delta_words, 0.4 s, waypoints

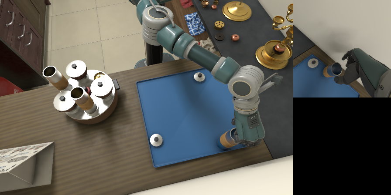R 291 613 146, 0 100 1, 37 1 -93, 43, tips 15 7 124, 15 86 125, 6 43 74, -10 40 66, -22 40 59. Base. Camera 811, -5 90 43, 100 5 0

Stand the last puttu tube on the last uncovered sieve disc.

R left 1 down 46 tipaway 0t500499500i500499500m500500500r500500500l500500500 B500500500
